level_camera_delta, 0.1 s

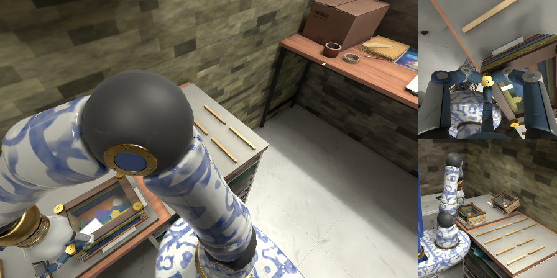R -337 565 114, -1 100 0, 32 1 95, 19, tips 0 -18 131, 15 8 132, -15 9 131. Base. Camera 663, 0 77 64, 100 0 0

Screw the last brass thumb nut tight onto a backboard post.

R500500499500554499485t500503499i494498496m505496497 B500500500
